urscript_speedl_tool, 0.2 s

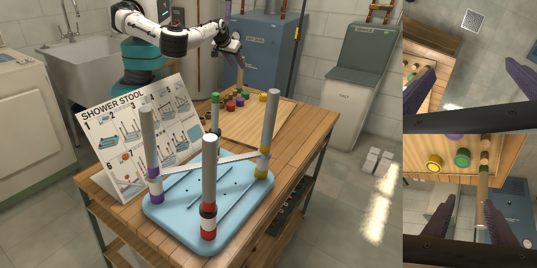R 171 419 1246, 44 76 49, -75 0 67, 53. L 147 278 1572, 0 100 0, 14 0 99, 128. Base. Camera 618, 0 55 83, 100 0 0

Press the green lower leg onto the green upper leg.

speedl(in_tool([-0.057, 0.115, 0.163, 0.00, 0.00, 0.00]), a=5) # right
rq_move(150) # right
speedl(in_tool([0.000, 0.000, 0.000, 0.00, 0.00, 0.00]), a=5) # left
rq_move(0) # left
set_base([0.000, 0.000, 0.00])
